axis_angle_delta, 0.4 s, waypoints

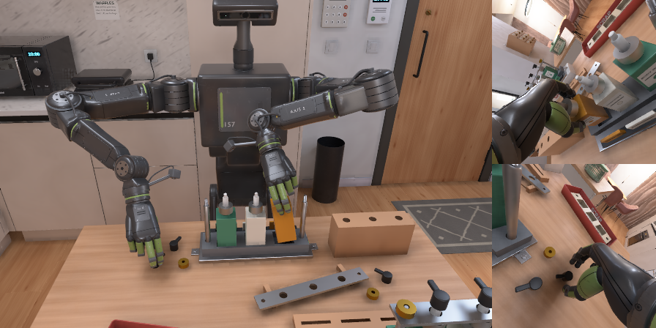R 460 -243 39, -1 1 -100, 95 32 -1, 46, tips 15 16 125, 24 76 125, 6 76 126, -10 40 66, -21 39 60. L 400 86 139, 15 31 -94, -99 1 -15, 44, tips 15 -16 124, 24 -74 125, 6 -75 125, -10 -43 56, -22 -42 51. Base. Camera 1160 -41 664, -88 4 -47, 4 100 0

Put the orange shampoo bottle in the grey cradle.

right position: 0.0 0.1 -1.6; rotation: 0.01 0.02 -1.00 4.0; gripper: 1.7; thumb: 0.0 1.6 0.0; index: 0.0 -1.2 0.0; middle: 0.0 -1.4 -0.1; ring: 0.0 0.0 0.0; little: 0.0 0.0 0.0
left position: -0.3 -0.8 -0.5; rotation: -0.78 0.63 -0.01 3.6; gripper: 2.9; thumb: 0.1 -2.2 -0.4; index: -0.1 1.1 -0.2; middle: 0.0 1.1 -0.3; ring: 0.0 0.1 0.0; little: 0.0 0.0 0.0
base: 0.0 0.0 0.0
